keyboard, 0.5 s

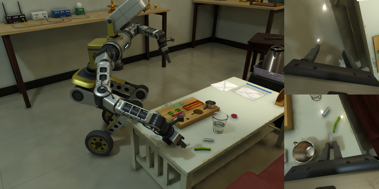R 169 728 847, 59 78 21, 49 -14 -86, 13. L 187 607 1707, 34 94 -7, 4 -8 -100, 74. Base. Camera 780, -2 47 88, 100 3 0

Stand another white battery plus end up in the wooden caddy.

R> d18 r27 w74 k32 q36 l14 x5
